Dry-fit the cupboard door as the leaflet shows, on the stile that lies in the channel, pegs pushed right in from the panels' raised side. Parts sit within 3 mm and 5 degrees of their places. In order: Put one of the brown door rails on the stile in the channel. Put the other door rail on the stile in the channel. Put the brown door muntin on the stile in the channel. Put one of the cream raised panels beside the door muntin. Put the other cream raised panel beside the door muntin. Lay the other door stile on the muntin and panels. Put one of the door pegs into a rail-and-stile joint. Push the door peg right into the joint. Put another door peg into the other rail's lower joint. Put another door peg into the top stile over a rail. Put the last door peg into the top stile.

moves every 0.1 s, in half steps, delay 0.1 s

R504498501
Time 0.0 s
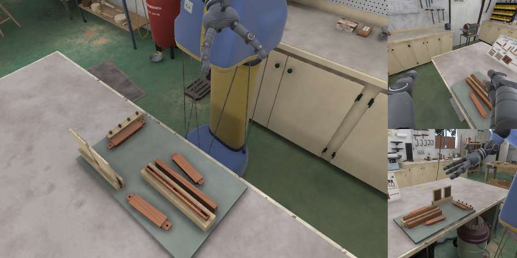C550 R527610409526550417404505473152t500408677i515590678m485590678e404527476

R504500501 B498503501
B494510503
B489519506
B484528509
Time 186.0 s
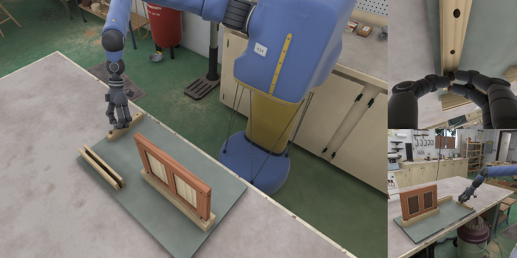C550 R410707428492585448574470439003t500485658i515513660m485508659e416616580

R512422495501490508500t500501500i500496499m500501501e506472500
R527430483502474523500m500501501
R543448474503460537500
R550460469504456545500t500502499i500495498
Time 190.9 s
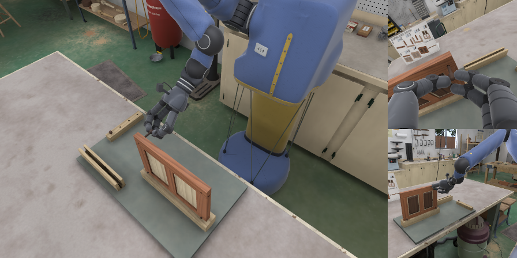C550 R462661380442555440454538580002t500486659i515512661m485507659e450554497

R506498500
hold
R504496501
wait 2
R501500498
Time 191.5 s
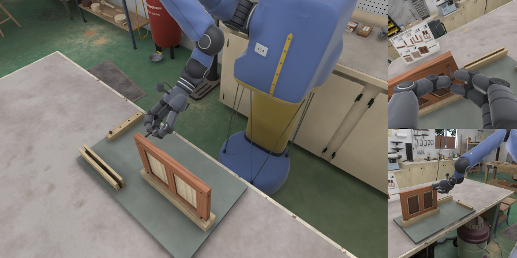C550 R462661380442555440454538580002t500486659i515512661m485507659e450554497

R501502496
R500504494
R500502494
R498500496
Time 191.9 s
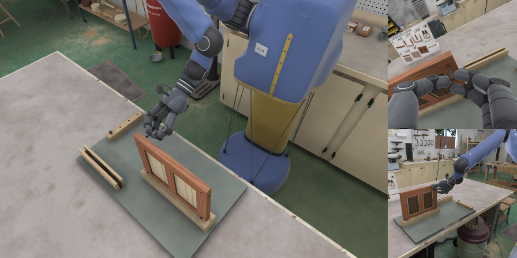C550 R461662379442555440454538580002t500486659i515512661m485507659e449554496

R498496496
R500496494
R500498494
Re496504505
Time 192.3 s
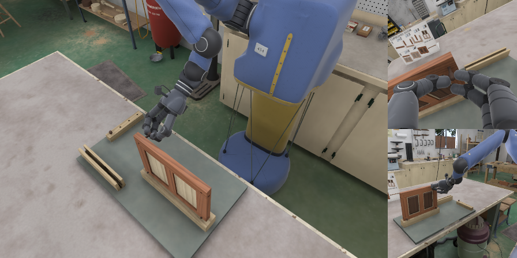C550 R460662378442555440454538580002t500486659i515512661m485507659e449555496

hold
hold
hold
R496496492
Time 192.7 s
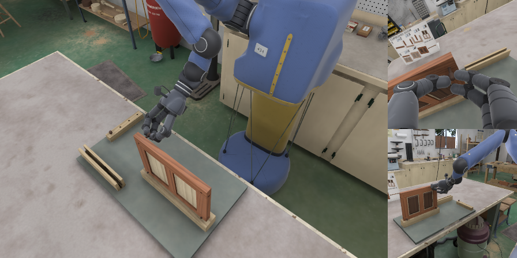C550 R460662377442555440454538580002t500486659i515512661m485507659e449555496

R490496487
R493498489
hold
hold
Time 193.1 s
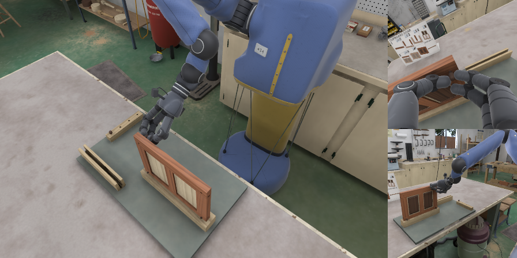C550 R458662375442555440454538580002t500486659i515512661m485507659e448556496

hold
Rt500501499i500498499
Rt500499500i500499500
Rt500498500i500502500m500502500
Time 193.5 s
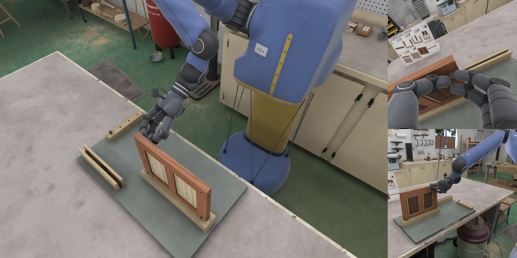C550 R458662375442555440454538580002t500486659i515512661m485507659e448556496

Rt500497500i500503500m500503500
Rt500496500i500504500m500505500
Rt500494500i500507500m500510501
Rt500496500i500505500m500509501
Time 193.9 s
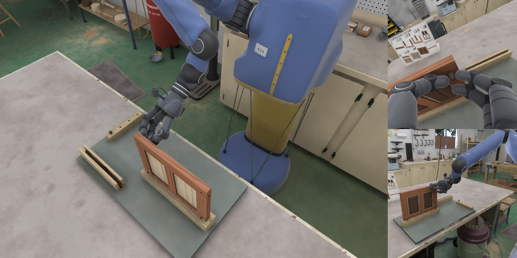C550 R458662375442555440454538580009t500481659i515516661m485511659e448556496

Rt500498499i500503499m500507501
hold
hold
R508496512m500501500
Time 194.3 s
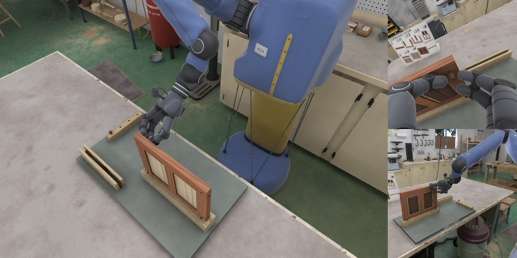C550 R458662375442555440454538580018t500479658i515520660m485519660e448556496

R517496530
R512498536
R492498528
R481498513
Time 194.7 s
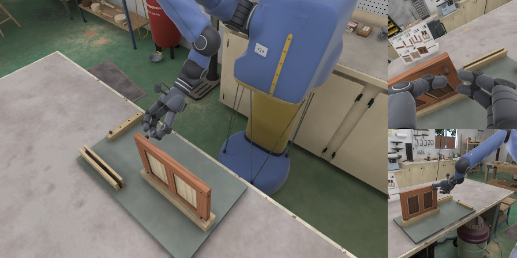C550 R459662381442555440454538580019t500478658i515520660m485519660e448555499

R481498495e484510516
R489498488
R498496493500500500500
hold
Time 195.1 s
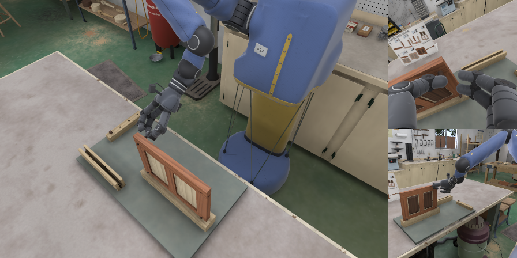C550 R455662380442555440454538580019t500478658i515520660m485519660e446556502

hold
hold
hold
R525488526t500496500i500504500m500504500
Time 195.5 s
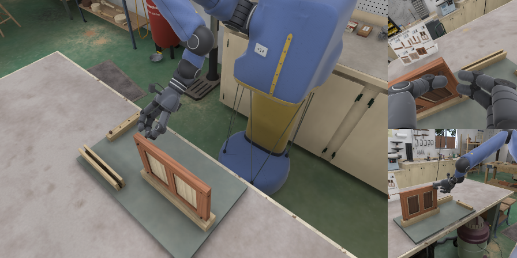C550 R455662381442555440454539580019t500478658i515520660m485519660e445556502

R541482550498502496500
R525488557487512481500e487494544
R496504554477524465500t500499500e460520566
R472518542475528455500e440546580
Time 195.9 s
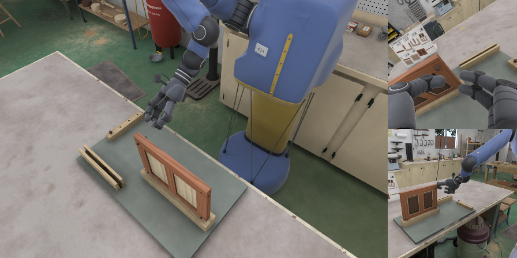C550 R460660391444557440463548579026t500475658i515523660m485523660e446553507

R459526533473530451500
R454524529473532451500
R456524531473534451500
R457522529476534451500e449568588
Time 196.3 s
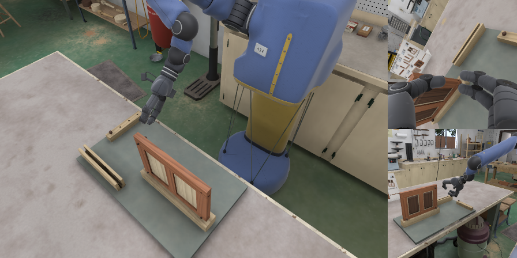C550 R450666398451564440504570571026t500475658i515524660m485523660e433565525

R457522529477534452500e458564587
R457524529479536454500
R457526529480536452500
R454524529480538452500
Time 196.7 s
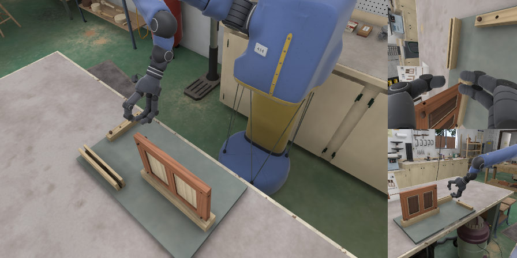C550 R440672405459570441548571551026t500475658i515524660m485523660e424578542

R454524529482538453500e477564577
R456522528485538453500e482556574
R457522529485540453500e485556568
R457524529486542452500e487556565
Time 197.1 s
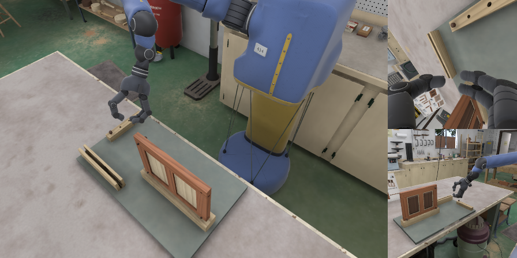C550 R430678411468575442583552522026t500475658i515524660m485523660e419590558

R456526528487540453500e492552556
R456524528491540455500
R454524529492544454500
R454524529492544454500
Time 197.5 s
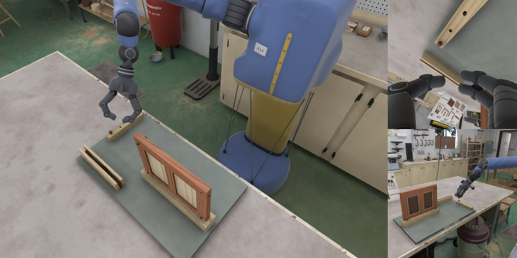C550 R420684417478580444598519489026t500475658i515524660m485523660e417600570

R454524529493546455500
R456524528495546456500
R457526526496544458500e499530526
R463538516498538465500e498522512
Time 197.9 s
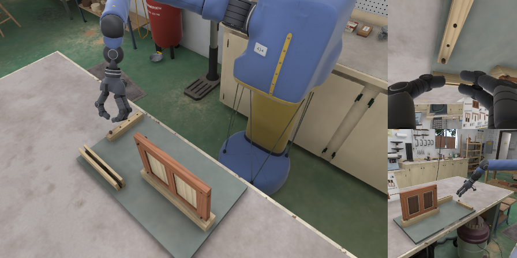C550 R409691424487583446588484455026t500475658i515524660m485523660e417609577

R469548503499530473500e494524498
R482552487499516486500e492522485
R495546481500506497500
R503526487500502500500
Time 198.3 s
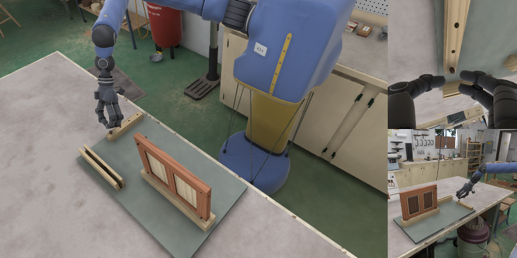C550 R403702423492585447574470440026t500475658i515524660m485523660e416613577

hold
R503496503
hold
R503500500t500505500i500496500m500496500
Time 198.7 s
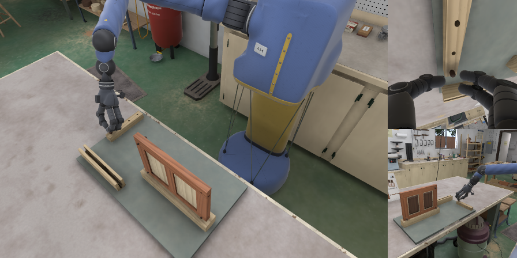C550 R403704423492585447574470440026t500475658i515524660m485523660e415614575

R502506494t500506500i500495500m500495500
R502512488i500495500m500495500
R500516487502498501500t500503500i500495500m500495500
R502514488t500502500i500495500m500495500
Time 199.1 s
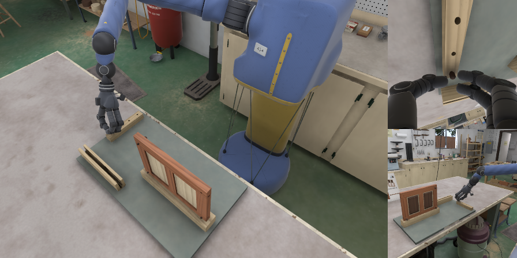C550 R403707421492585448574470440016t500480658i515519660m485519660e415615573

R504506493t500502500i500495500m500495500
Rt500503500i500495500m500495500
Rt500503501i500495500m500495500
Rt500504501i500495500m500495500
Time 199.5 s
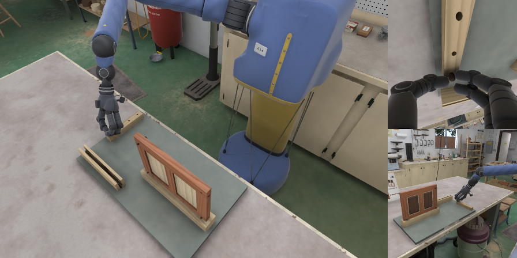C550 R402708420492585448575471440009t500482658i515514660m485514660e414615571

R503500500t500504500i500495500m500495500
Rt500500499i500499499m500500499
Rt500502498i500498499m500499499
Rt500504497i500496498m500498498
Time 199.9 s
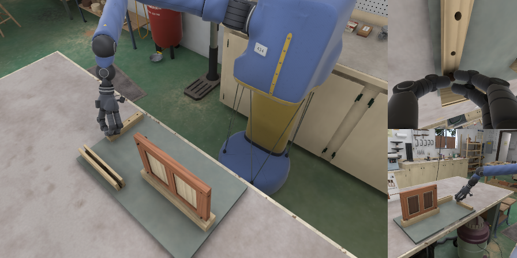C550 R403708419492585448575470440004t500484659i515512660m485509660e414615571

R502496501t500505497i500495498m500497498
R502480501t500505498i500494498m500496499
R504458501t500504498m500498499
R511434496500498503500t500502499i500496499m500500501e506474502
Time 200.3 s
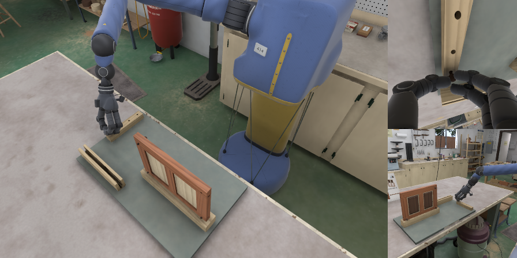C550 R402706420492585448575470440001t500486658i515512660m485506658e414615571

R523422491501492508500t500501499m500502501e507464498
R556428477501476524500t500502499e505462481
R586446463502460538500t500502499e503462466
R603458456504454542500e503460450
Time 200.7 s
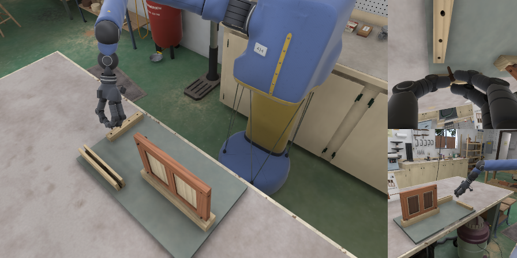C550 R411691416488584447585481451002t500485658i515512660m485507659e416607570

R604464454505454544500e505456441
R605466455505454546500t500503498i500496498m500499499e508450431
R604466457507456545500t500504498i500495498e512446424
R603466456509456545500m500498499e517442415
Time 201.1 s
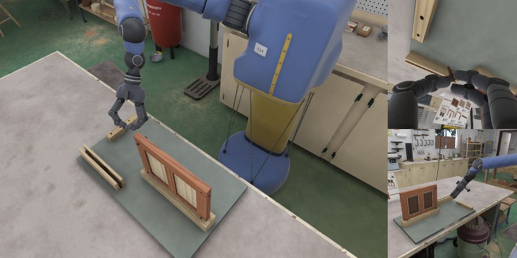C550 R433684406479580444598514483002t500485658i515512660m485507659e417596557

R604468454510456547500t500505497i500494497e524438403
R601466452511458546500e532432396
R598466449512458544500t500506497i500493497m500498500e542430394
R598466446515458547500e554428383
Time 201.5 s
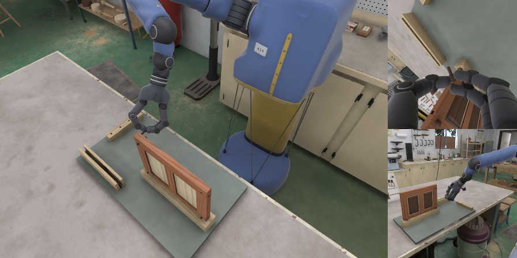C550 R454677395470576442586547518001t500486658i515511660m485506658e423581535

R595466446515460547500e560438383
R592468447515462547500e561452384
R588468446517464545500e570454386
R585468443517466545500e583446389
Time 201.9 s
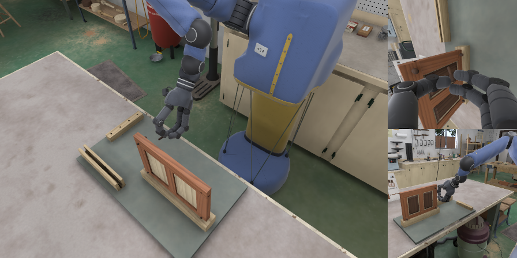C550 R474670383462571440555569547000t500486658i515512660m485504658e437566508

R585468443518466547500e595446394
R586468439520464548500e603450396
R585466436523466548500e608456403
R585466433524466549500e614462408
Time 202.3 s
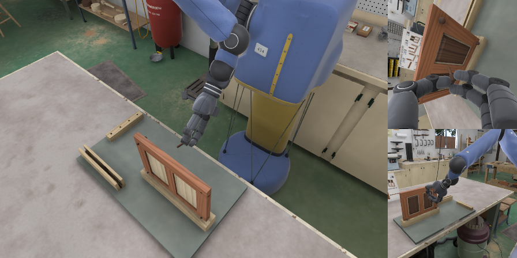C550 R492663370454565439513572568000t500486658i515512660m485504658e458553484

R585468433524468549500e616468415
R582468433524468549500e618472422
R579470434525470548500e619478430
R560478435522476539500e618474450
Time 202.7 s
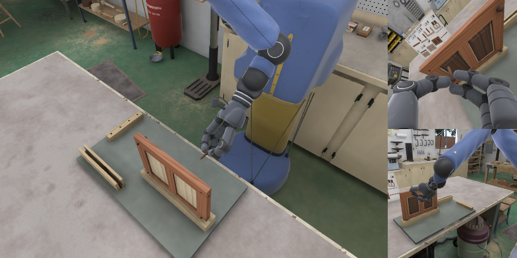C550 R509656354447559439470554578000t500486658i515512660m485504658e485544465

R534490435517482530500e614470468
R505498444509488518500e571484478
R484506460e513508485
R480508478
